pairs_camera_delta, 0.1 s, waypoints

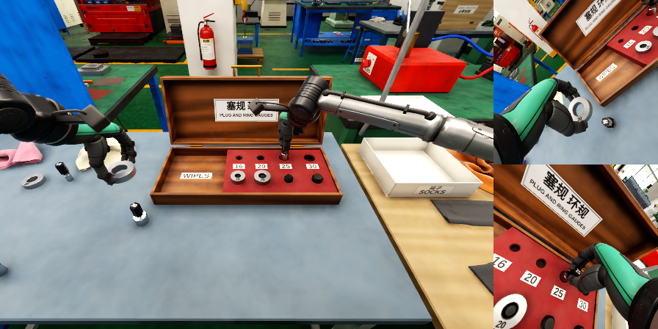R 110 -56 621, 3 72 69, 1 -69 72, 10, tips 15 35 124, 23 58 125, 6 61 126, -10 43 56, -22 42 51. L -270 7 460, -1 76 65, -12 65 -75, 50, tips 16 -13 124, 24 -78 125, 6 -78 125, -10 -43 56, -22 -42 50. Base. Head 0 33. Camera 449, 0 -75 -66

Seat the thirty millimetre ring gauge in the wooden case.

R: position x=+0 y=+3 z=+3 rotation rx=+0.1 ry=+0.0 rz=+0.0 grip=-10 thumb thumb_x=+0 thumb_y=+19 thumb_z=-8 index index_x=-1 index_y=-7 index_z=-2 middle middle_x=+0 middle_y=-11 middle_z=-5 ring ring_x=+0 ring_y=+0 ring_z=+0 little little_x=+1 little_y=-1 little_z=+0 | L: position x=+0 y=-1 z=-1 rotation rx=+0.2 ry=-0.4 rz=-0.5 grip=-14 thumb thumb_x=+1 thumb_y=-23 thumb_z=-4 index index_x=-1 index_y=+11 index_z=-2 middle middle_x=+0 middle_y=+12 middle_z=-3 ring ring_x=+0 ring_y=+0 ring_z=+0 little little_x=+0 little_y=+0 little_z=+0 | base forward=+0 left=+0 turn_left=+0.0 | head pan=+0.1 tilt=+0.0
